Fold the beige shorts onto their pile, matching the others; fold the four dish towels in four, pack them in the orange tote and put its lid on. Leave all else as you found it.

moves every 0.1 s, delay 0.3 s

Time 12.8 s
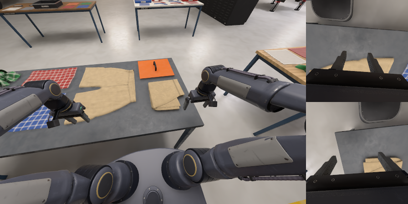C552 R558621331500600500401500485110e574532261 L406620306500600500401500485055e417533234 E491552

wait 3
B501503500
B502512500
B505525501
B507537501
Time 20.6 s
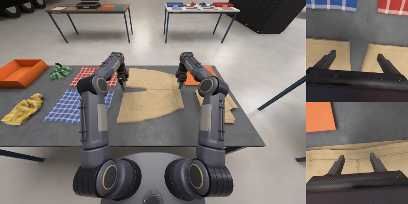C552 R553644405498600500500500400066e565577327 L443644404500600500500500600110e437573326 E500552

R500511498 L500512499
R500507498 L500507499
R500504499 L499504499
R500502499
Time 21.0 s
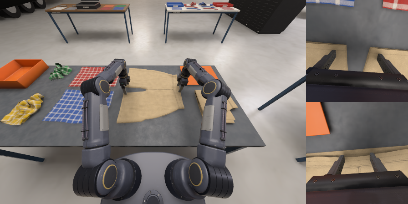C552 R554653405486599500500500400066e570582328 L444654405500600500500500600110e437577328 E500552

hold
hold
hold
hold
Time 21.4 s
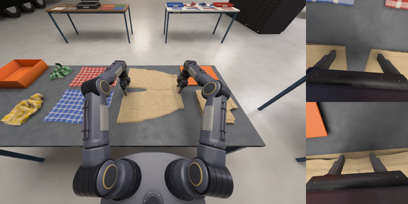C552 R554656405486599500500500400066e571583328 L444656405500600500500500600110e437578328 E500552

hold
R500500499 L500501499
R500501499
L500501499
hold
hold
R500500499500500500492 L500501499500500500490
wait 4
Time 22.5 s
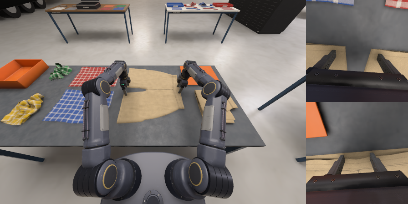C552 R554656405486599500500500400066e571583328 L444656405500600500500500600110e437579329 E500552

L500501498500500501497
hold
hold
hold
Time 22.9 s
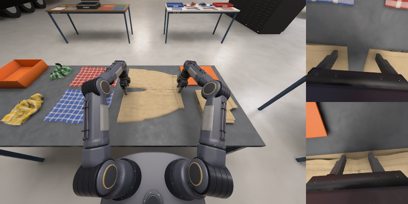C552 R554656405486599500500500400058e571583328 L444656405500600500500500600097e437579329 E500552

R500500498500499499493 L500501499499500500490
hold
R500500499500500500500
R500500499500500500504
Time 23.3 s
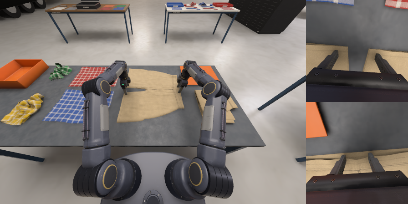C552 R554656405486599500500500400058e571583328 L444656405499600500500500600091e437578329 E500552

R500500499500500500500
hold
R499500499500500500494 L500501498500500500490
hold
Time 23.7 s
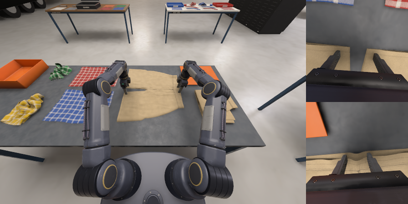C552 R555656405486599500500500400052e570583328 L444656405499600500500500600087e438579329 E500552

R500500499500500500493
hold
L500501499500500500497
hold
R500500498500500500493 L500501498500500500490
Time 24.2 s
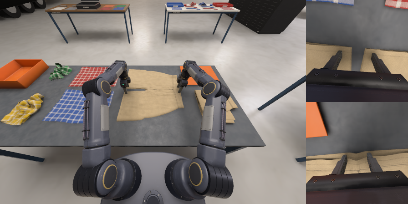C552 R554656405486599500500500400047e570583328 L444656405499600500500500600078e438579329 E500552

hold
hold
hold
R500500499500500500493 L499501499500500500490
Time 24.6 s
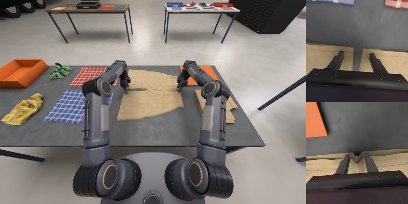C552 R554656405486599500500500400039e570583328 L444656405500600500500500600065e438579329 E500552

hold
hold
hold
R500500499500500500493 L500501498500500500490
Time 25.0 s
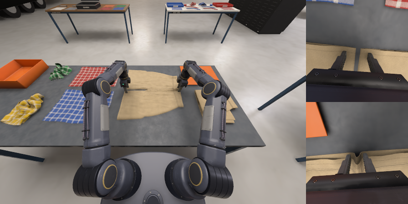C552 R554656405486599500500500400032e571583328 L444656405500600500500500600055e437579329 E500552

hold
L500501499500500500497
hold
hold
hold
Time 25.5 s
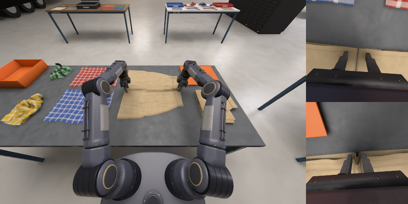C552 R554656405486599500500500400025e570583328 L444656405500600500500500600045e437578329 E500552

R500500498500500500494 L499501498500500500490
hold
R500500499500500500494
hold
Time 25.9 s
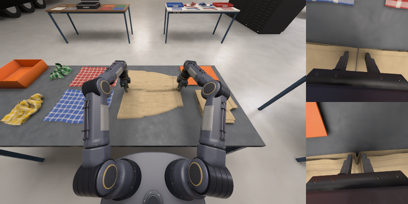C552 R554656405486599500500500400025e570583328 L444656405500600500500500600036e437579329 E500552

hold
L500501499
R500500498500500499493 L500501499500500500490
hold
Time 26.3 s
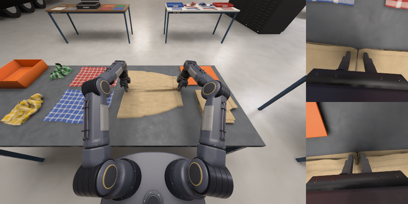C552 R554656405485599500500500400019e571583328 L444656405500600500500500600033e437578329 E500552

hold
hold
L500501498500500500497
hold
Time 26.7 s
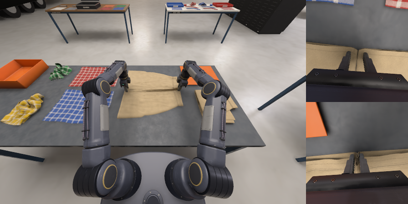C552 R554656405486599500500500400013e570583328 L444656405500600500500500600025e437579329 E500552

R500500499500500500494 L499501499500500500490
R500500499500500500494 L499501499500500500490
R500500499500500500494 L500501499500500500495
L500501498500500500495
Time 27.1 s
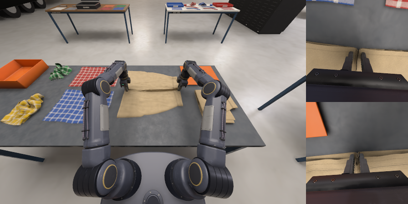C552 R554656405486599500500500400013e570583328 L444656405500600500500500600014e437578329 E500552

R500500499500500500495
hold
hold
hold
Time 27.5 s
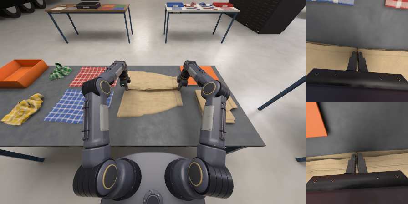C552 R554656405486599500500500400006e570583328 L444656405500600500500500600004e437579329 E500552

R500501498500500500490
hold
hold
R500500499
hold
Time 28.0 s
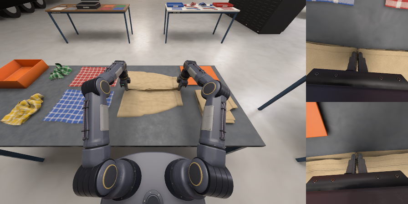C552 R554656405486599500500500400005e570583328 L444656405500600500500500600004e437578329 E500552

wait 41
R500495496 L499496496
R500490493 L499490493
R501485491 L499485491
R501484490 L499484490
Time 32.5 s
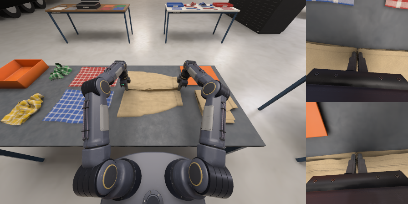C552 R554656405486599500500500400005e570583328 L444656405500600500500500600004e437578329 E500552

R501483489 L499483489
R500483489 L499483489
R500482488 L499482488
R500482488 L499482487
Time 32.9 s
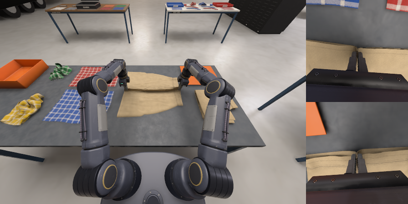C552 R555651402486599500500500400005e572578325 L443652402500600500500500600004e436573326 E500552

R500481487 L499482486
R500481486 L499481486
R500480484 L499480485
R501480484 L499480484
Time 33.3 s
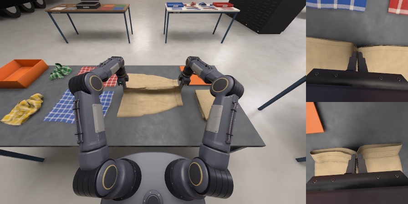C552 R555645398486599500500500400005e574571321 L443645398500600500500500600004e434566322 E500552

R501480483 L498480483
R501479482 L498479482
R501478481 L499478482
R501477481 L499477481
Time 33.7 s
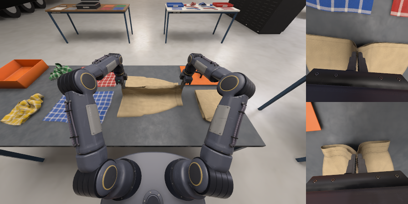C552 R555637392486599500500500400005e576564316 L443637392500600500500500600004e433559316 E500552

R501477480 L499477480
R500478480 L499478480
R500485486 L499485486
hold
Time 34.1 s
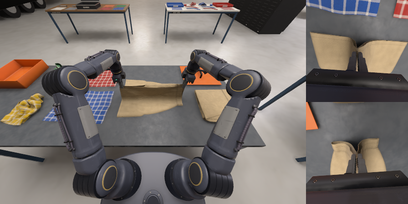C552 R555628385486599500500500400005e578556309 L443628385500600500500500600004e431552309 E500552

hold
R501500500
hold
hold
